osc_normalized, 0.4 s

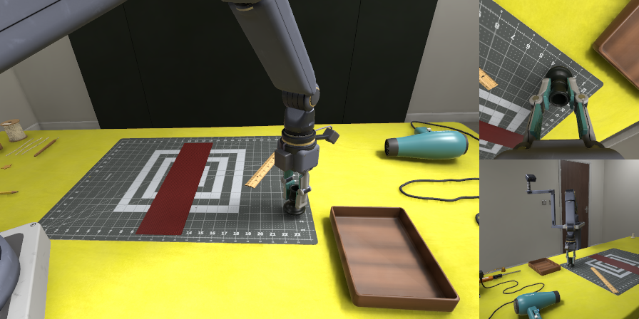R 594 128 811, 0 0 -100, 9 -100 0, 26. Camera 283 -235 1192, 38 77 -51, 88 -48 -6

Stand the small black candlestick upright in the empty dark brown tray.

[0.016, -0.047, 0.212, 0.000, 0.000, 0.000, 0.99]
